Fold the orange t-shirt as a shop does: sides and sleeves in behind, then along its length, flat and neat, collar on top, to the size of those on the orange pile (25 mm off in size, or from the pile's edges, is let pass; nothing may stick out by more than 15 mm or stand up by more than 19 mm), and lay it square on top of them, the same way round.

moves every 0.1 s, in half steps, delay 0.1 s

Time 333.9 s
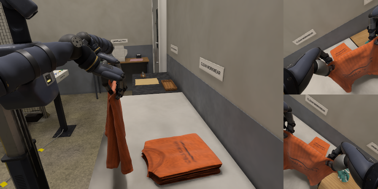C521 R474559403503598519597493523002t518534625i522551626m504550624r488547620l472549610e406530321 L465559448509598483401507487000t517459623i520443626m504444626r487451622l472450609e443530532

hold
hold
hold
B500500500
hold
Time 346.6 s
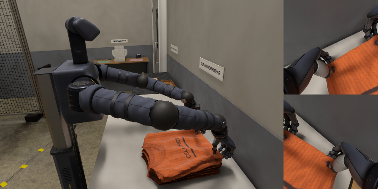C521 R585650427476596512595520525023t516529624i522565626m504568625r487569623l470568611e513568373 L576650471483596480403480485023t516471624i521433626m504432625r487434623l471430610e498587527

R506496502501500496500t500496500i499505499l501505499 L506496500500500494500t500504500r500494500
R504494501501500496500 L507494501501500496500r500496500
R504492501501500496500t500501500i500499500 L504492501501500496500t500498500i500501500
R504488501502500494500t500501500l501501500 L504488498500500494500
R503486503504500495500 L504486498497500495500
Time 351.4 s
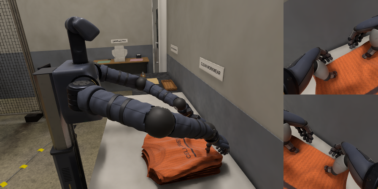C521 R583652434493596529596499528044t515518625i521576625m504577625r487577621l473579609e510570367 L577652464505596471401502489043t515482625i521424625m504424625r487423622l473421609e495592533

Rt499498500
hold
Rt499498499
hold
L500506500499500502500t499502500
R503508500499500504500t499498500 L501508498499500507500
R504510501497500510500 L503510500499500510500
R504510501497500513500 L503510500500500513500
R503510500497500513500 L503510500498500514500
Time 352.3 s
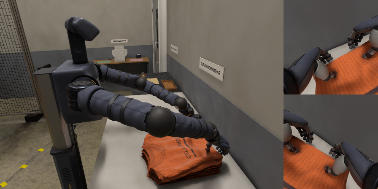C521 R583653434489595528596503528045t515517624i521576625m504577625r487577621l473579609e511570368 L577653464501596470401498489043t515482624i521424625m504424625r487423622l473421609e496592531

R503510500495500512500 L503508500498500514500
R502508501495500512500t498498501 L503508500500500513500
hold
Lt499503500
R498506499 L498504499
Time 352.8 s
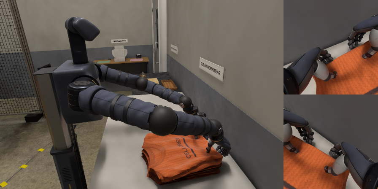C521 R584654434479595525595514528045t515517625i521576625m504577625r487577621l473579609e512572372 L578654464490595469402486489044t515483624i521424625m504424625r487423622l473421609e497591527

R498506499500500500500
Rt499498500
Rt499501500i500499500m500499500r500498500l500499500 Lt500501500i500502500m500502500r500502500
Rt500505500i500496500m500495500r500495500l500496500 L497504500t500496500i500505500m500505500r500506500l500504500
R494506498 L496504499i500505500m500505500
R494506498t500505500i500496500m500495500r500495500l500496500 L494504498t500496500i500505500m500505500r500506500
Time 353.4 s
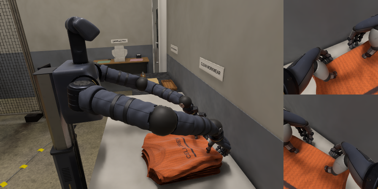C521 R583654434479595525595514528042t515518625i521575625m504575625r487575622l473577609e512572372 L577653464490595469402486489041t515482624i521426625m504426625r487426622l473422609e497591527

R494506498t500505500i500496500m500495500r500495500l500496500 L494504498t500497500i500505500m500505500r500506500l500504500
R494504498t500505500i500496500m500495500r500495500l500496500 L496504499t500497501i500505500m500505500r500506500l500504500
R494504498t500505500i500496500m500495500r500495500l500495500 L493504499t500497501i500505500m500505500r500506500l500504500
R494506498t500505500i500496500m500495500r500495500l500495500 L493506499t500497500i500506500m500505500r500506500l500504500
R494504498t499505500i500496500m500495500r500495500l500495500 L494506498t500495500i500506500m500505500r500501500l500505500
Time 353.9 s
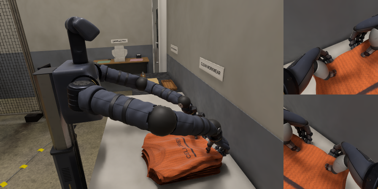C521 R582653434479595525595514528028t516525625i521569625m504567625r487567621l473571609e512571370 L576653463490595469402486489028t515476624i521433626m504434625r487435622l473429609e496591529

R493506499t499505500i500496500m500495500r500495500l500495500 L491508498t500495500i500506500m500500499l500505500
R493506499t499506500i500496501m500495500r500494500l500495500 L491506498i500507500l500505500
R493506496t500507499i500496500m500494499r500494500l500495500 L491506498t500494500i500507500l500506500
R493508496t500508499i500495500m500494500r500493499l500495500 L493506499t500494499i500507499l500506500
R493508496t500508499i500494500m500494500r500492499l500494500 L493506499t500493499i500508499l500506500
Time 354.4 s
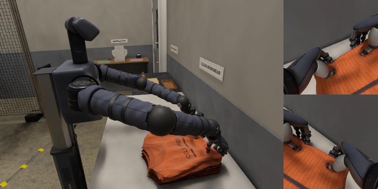C521 R581653433480595525595513528018t515529625i521563626m504561626r487564623l472563609e511570369 L574653463491595469402487489019t515472625i521441626m504435625r487434622l472436610e496591530

R490508497i500495500m500495500r501492499l500494500 L491506498t499493499i500508499l500506500
R493506496t499504500i500494500m500493499r501493499l500494500 L491508498m500499501l500506500
R493504496t499501499i500493499m500492498r500494500l500494500 L493506499t500495500i500503499l500506500
Ri500492499r500494500l500494500 L494506500t500494500l500506500
R496506499t499501499i500492499m500492499r500494500l500495500 Lt500493500l500506499
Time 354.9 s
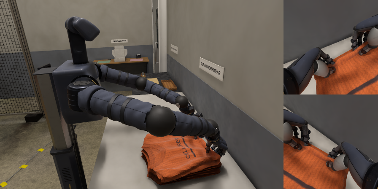C521 R579653433479595525595513528009t516533625i521558626m504557627r488555622l472555610e510570368 L573653463491595469402487489013t515468625i522445627m504434625r487435622l472444610e496591531

Ri500493499m500493499r500495499 Lt500492500
Ri500493498m500493499r500496499 Lt500490497i499509497m500503499r500502499l500496500
Rt500514496i499493497m501496497 Lt502478492i498516495m500508498r500503499l500496500
Rt501526492i498488495m501493496 L499506502t503469486i497522492m500511497r500504499l500497500
Rt503536486i497483492m501491494 Lt504469485i498523491m500509497
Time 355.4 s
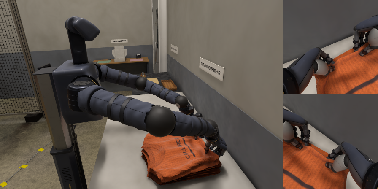C521 R579653433479595525595513528006t516530625i522551626m504551627r487548622l472549610e510570367 L572653463491595469402487489007t515463625i522444627m504436625r487437621l473447609e496591532

Ri498482492 Lr501503499l500501500
Lt503469486i495521491m500507498l500502500
Ri497480492m502489495 Lt505470486i498523491m500506498
Rt503532486 Lr500501500
Ri499479491 Lm501506497
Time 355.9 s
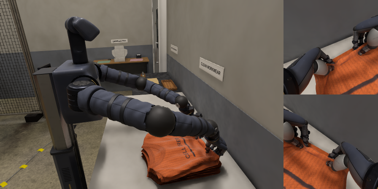C521 R578653433479595525595513528003t516535625i520553626m504551626r487548622l472549610e510570367 L572653462491595469402487489003t513460624i521446627m504440625r488440620l473448609e496591532

hold
Lt504469485r500501500
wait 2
Lr500502500
R498502499 L499502502
R496492499500500497500 L495494503500500497500
R491482498501500496500 L492486504502498494500r500502499
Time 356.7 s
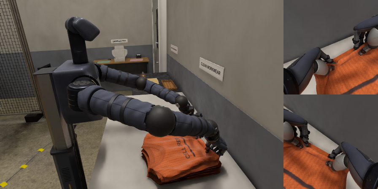C521 R578653433479595525595513528003t516534625i521551626m506551627r487548622l472549610e510569367 L572652463491595469402487489003t514461624i523446627m505440625r488442621l473448609e496591532

R490472497501500493500 L489476501502498494500
R488468495502500491500 L487468500501500493500
R487466497502498491500 L484464500501502493500
R484466497502500494500 L484464497501502493500
R481464497502500494500 L483466499501500493500
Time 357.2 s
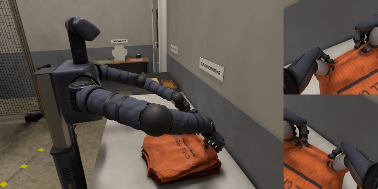C521 R576646432485596526596507529003t516534625i521551626m506551627r487548622l472549610e507565362 L569646463497595470401493488002t514461624i523446627m505440625r488443620l473448609e495590537

R480466496502500494500 L480468496501500493500m500507497
R483468496501500496500 L480470496
R483472496501500496500 L483472496501500496500e502486510
R484478497 L487478497e502484510
R488486498 L488486498
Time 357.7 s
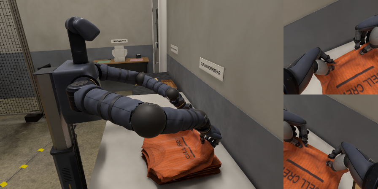C521 R571636431491596528596501528003t516534625i521551626m506551627r487548622l472549610e502561355 L564636462503596471401499488002t514461624i523446627m504440625r488443620l473448609e495587542

R494494500m498488494
R500498500
Rt503533485
Rt503534485
Ri497480491
hold
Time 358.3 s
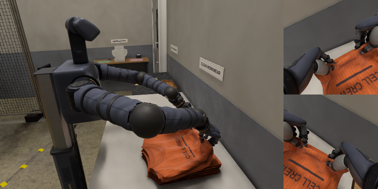C521 R570635431491596528596501528002t516534625i521551626m501550627r487548622l472549610e500561354 L563635462503596471401499488002t514461624i523446627m504440625r488443620l473448609e495585542

R493494499i497480491 L493492499500502497500
R487486497500498497500t503535485m504488494 L486486498
R480480496 L481480497
R475476495501500498500 L477476493
R474472494 L474472494
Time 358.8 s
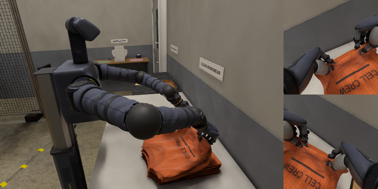C521 R566632430492596528596500529003t517534625i522551626m508551627r487548622l472549610e498560352 L560632461504596471401500489002t514461624i523446627m504440625r488443620l473448609e495585544

R473470495501500498500 L473472495500500497500
R470468495 L470470495
R467468496e474486478 L468466494
R465464494500500497500e473486480 L465462492501500498500
R465462492 L464462493
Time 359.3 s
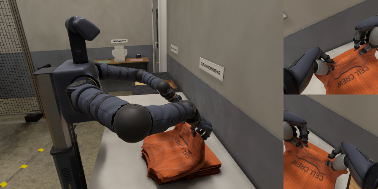C521 R558623429493596529596498529003t517534625i522551626m509551627r487548622l472549610e492558346 L552623459505596471401502488002t514461624i523446627m504440625r488443620l473448609e495582546

R464460490 L464460493500500497500
R464456493501498498500 L464456493e503476505
R463456495 L461458493e506470500
R461456493501500498500 L461458493e505474497
R460456492 L461454491501502498500
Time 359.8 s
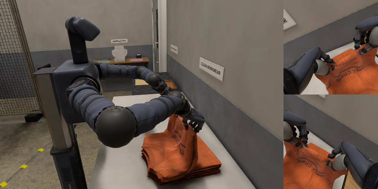C521 R548612426495596529596496529003t517534625i522551626m509551627r487548622l472549610e482556340 L542612457507595471401504488002t514461624i523446627m504440625r488443620l473448609e496577547

R460454492 L460454492
R460454492498500499500 L460454492
R461454493 L461454493500500500500
R462454492 L461452493500500497500
R464452493501498498500 L462452492
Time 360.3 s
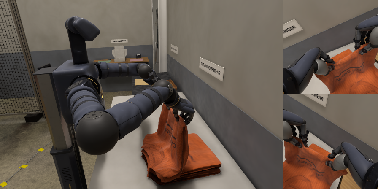C521 R537599424497596529596494528003t517534625i522551626m509551627r487548622l472549610e473556335 L531599455509595471401506489002t514460624i523446627m504440625r488443620l473448609e497571546

R467452493 L467454493
R468454494 L468454494501500498500
R473454495501500498500e490500499 L473452495e503452490
R477454496e485500496 L475454495501500498500e498436496
R477456496501500498500e487496497 L477456496500500497500e496432499
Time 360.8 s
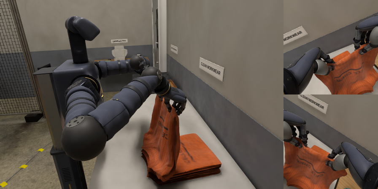C521 R529586422499595530596492529003t517534625i522551626m509551627r487548622l472549610e466557332 L522586453511595471401508488002t514460624i523446627m504440625r488443620l473448609e499562543

R480454496501500496500 L480456496500500497500r500501500e493434499
R483456496501500496500 L483456499501500496500e493444496
R484460497501500496500 L484458497501500496500e493452496
R487462500 L487462497501500496500e490448497
R488464498501498496500 L490464499501502496500r500501500e489456501
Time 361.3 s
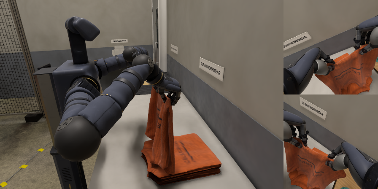C521 R524574421502595531595488528002t517534625i522551626m509551627r487548622l472549610e463557331 L517574452515595472401512488002t514460624i523446627m504440625r488443621l473448609e497545542

R491468498 L490468499e492470501
R493472499501500498500 L490472499500500497500
R494482500501500498500 L494482500r500502499
hold
R500498500
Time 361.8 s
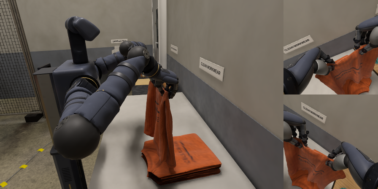C521 R522567421504595532595486529002t517534625i522551626m509551627r487548622l472549610e463556331 L515567452517595472402514489002t514460624i523446627m504440625r488444621l473448609e495537542

Lr500501500
hold
hold
Lr500502500
L500498503
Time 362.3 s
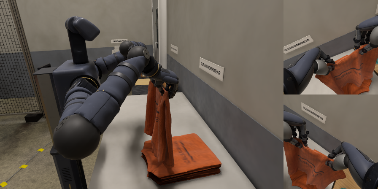C521 R522567421504595532595486529002t517534625i522551626m509551627r487548622l472549610e463556331 L515567452517595472402514489002t514460624i523446627m504440625r488444621l473448609e495537542

hold
Lr501502499
hold
hold
hold
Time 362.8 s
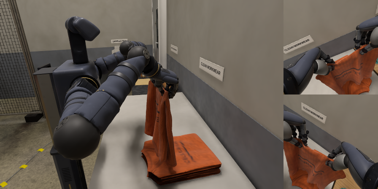C521 R522567421504595532595486529002t517534625i522551626m509551627r487548622l472549610e463556331 L516567452517595472402514489002t514460624i523446627m504440625r488445621l473448609e495537542

hold
hold
hold
hold
hold
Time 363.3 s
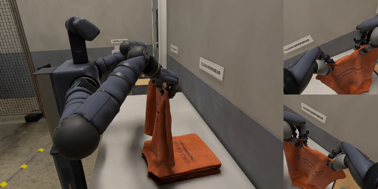C521 R522567421504595532595486529002t517534625i522551626m509551627r487548622l472549610e463556331 L516567452517595472402514489002t514460624i523446627m504440625r488445621l473448609e495537542

hold
hold
hold
hold
hold
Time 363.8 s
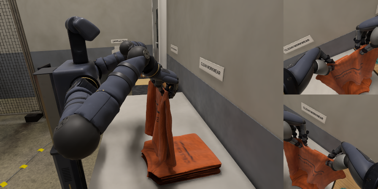C521 R522567421504595532595486529002t517534625i522551626m509551627r487548622l472549610e463556331 L516567452517595472402514489002t514460624i523446627m504440625r488445621l473448609e495537542

hold
hold
hold
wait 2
B498500507
B494500519
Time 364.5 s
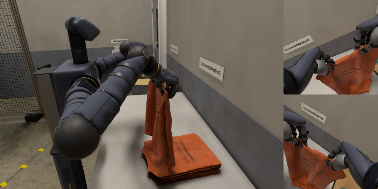C521 R522567421504595532595486529002t517534625i522551626m509551627r487548622l472549610e463556331 L516567452517595472402514489002t514460624i523446627m504440625r488445621l473448609e495537542

B489500534
R496498505 B484499547
L495498506 B481499558
B478499565
R499498502 B477499570
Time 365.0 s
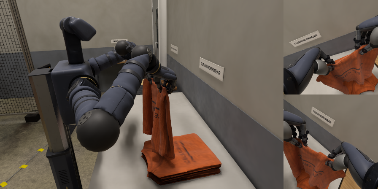C521 R520567435500595532590486542002t518534625i522551626m509551627r487548622l472549610e475556338 L510567465520595475404514475002t514460624i523446627m504440625r488445621l473448609e476537552

B476498573
B477498571
B478499564
B481499556
B484499548
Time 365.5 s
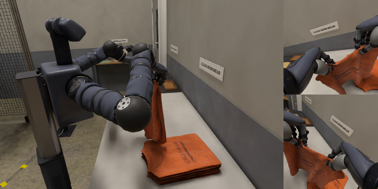C521 R511567461491595531575486564002t518534625i522551626m509551627r487548622l472549610e493556355 L493567487527594481414514451002t513460624i523446627m504439625r488445621l473448609e438538561

R503500497 B488499535
L503500500 B493500520
L503500497 B498500508
R503500497 B500500507
B500500516
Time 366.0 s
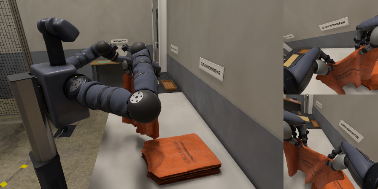C521 R505567471488595530567486573002t518534625i522551626m509551627r487547622l472549610e500556364 L484567495529594484421514441002t513460624i523447627m504439625r488445621l473448609e421538562

R499500502 B500500529
L496498505 B500500540
B500500549
R499500504 B500500556
L499500502 B500500563
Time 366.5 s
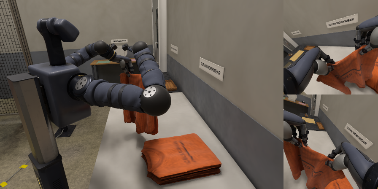C521 R502567485484595528558486580002t519534625i522551626m509551627r487547622l472549610e509556377 L478567506530595488428514432002t512460624i523447627m504439625r488445621l473448609e408537565

R500498500 B500500569
B500500573
B500500576
B500500577
B500500577
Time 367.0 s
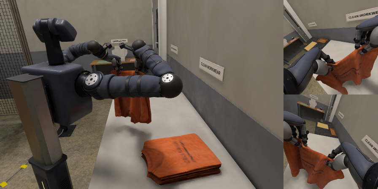C521 R489567514477595523535486593002t519534625i522551626m509550627r487547622l472549610e525556412 L461567528532595496449514415002t512460624i523447627m504439625r488445621l473448609e377538566

B500500575
B500500571
B500500566
B500500559
B500500551
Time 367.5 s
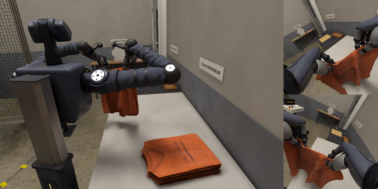C521 R468567539472595516507486599002t520534625i522551626m508550627r487547622l472549610e530556451 L437567544532595505475514404001t511459624i523447626m504439625r488445621l473448609e345538558

B500500543
B500500534
R503500497 B500500523
B500500511
L503498497 B503500502
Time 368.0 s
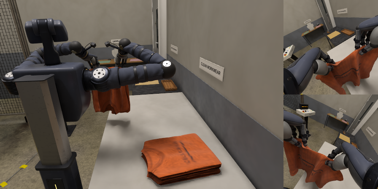C521 R454567550470595511492486599002t520534625i522551626m508550627r487547621l472549610e529556473 L422567550531594510489514402001t511459624i523447626m504438625r488445621l473448609e330538550

R504498498 B511500497
B522500493
R501502508 B533499490
B544499488
B552499488
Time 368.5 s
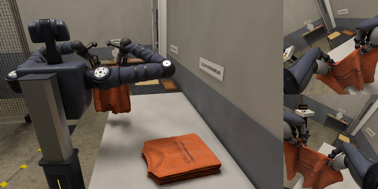C521 R456567556470595512494485599002t520534625i522551626m508550627r487547621l472549610e530556479 L424567557531594510488515402001t511459624i523447626m504438625r488445621l473448609e332537560

L500502506 B558499486
B562499483
B563499483
B563499483
B560499484
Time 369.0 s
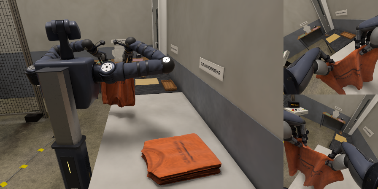C521 R464567586471595513500486599002t520534625i522551626m508550627r487547621l472549610e533556503 L432567589532595508482514403001t511459624i523447626m504438625r488445621l473448609e340537595

B555499486
B548499488
B539499490
B529500493
B518500497
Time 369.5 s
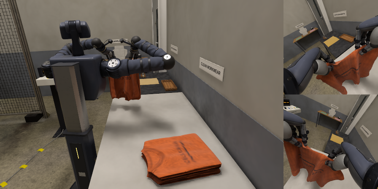C521 R473568611471595515505486599002t520534625i522551626m508550627r487547621l472549610e537556524 L442567615532595506477514404001t511459624i523447626m504438625r488445621l473448609e350537626

B508500496
B507500488
B514499472
L503500500 B523499456
R509504508500502500500 B530498446
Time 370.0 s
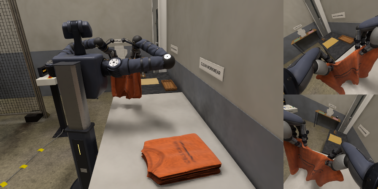C521 R477567613472595517510485598002t520534625i522551626m508550627r487547621l472549610e538556525 L446567619533594505473515405001t511459624i523447626m504438625r488445621l473448609e356537636

L508504509 B535498439
B536498437
B534498441
B529498449
B521499462
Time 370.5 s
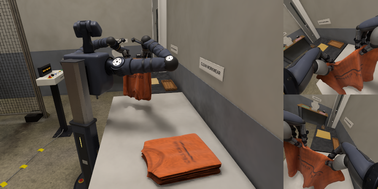C521 R502567611477595523533486593002t519534625i522551626m508550627r487547621l472549610e540556510 L473567624532595497452514414001t511460624i523447626m504439625r488445621l473448609e388537660

B512499480
L493498499
R491496498
hold
hold
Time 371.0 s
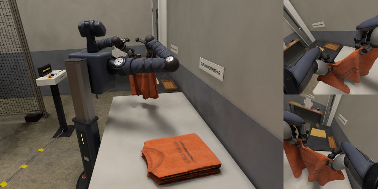C521 R509567609479595524539486591002t519534625i522551626m508550627r487547621l472549610e540556506 L481567624532595495446514417001t512460624i523447626m504439625r488445621l473448609e399537666

hold
hold
hold
R497498500
hold
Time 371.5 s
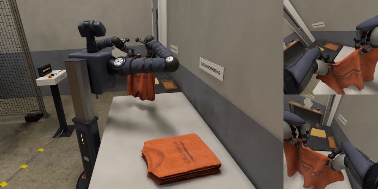C521 R509567609479595524539486591002t519534625i522551626m508550627r487547621l472549610e540556506 L481567624532595495445514417001t512460624i523447626m504439625r488445621l473448609e399538666

hold
hold
hold
hold
hold
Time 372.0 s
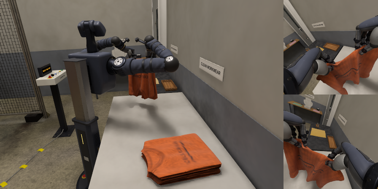C521 R509567609479595524539486591002t519534625i522551626m508550627r487547621l472549610e540556506 L481567624532595495445514417001t512460624i523447626m504439625r488445621l473448609e399538666

hold
hold
L500500500
hold
hold
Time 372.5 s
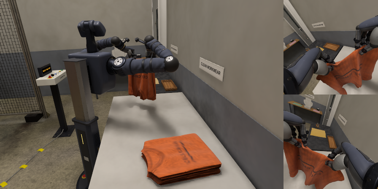C521 R509567609479595524539486591002t519534625i522551626m508550627r487547621l472549610e540556506 L481567624532595495445514417001t512460624i523447626m504439625r488445621l473448609e399537666

hold
hold
hold
hold
hold
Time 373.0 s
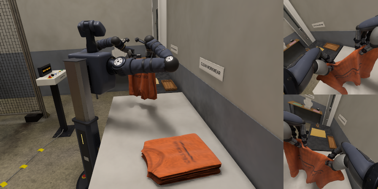C521 R509567609479595524539486591002t519534625i522551626m508550627r487547621l472549610e540556506 L481567624532595495445514417001t512460624i523447626m504439625r488445621l473448609e399538666

hold
hold
hold
hold
hold
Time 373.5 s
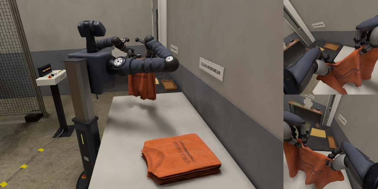C521 R509567609479595524539486591002t519534625i522551626m508550627r487547621l472549610e540556506 L481567624532595495445514417001t512460624i523447626m504439625r488445621l473448609e399538666

hold
hold
hold
hold
hold
hold
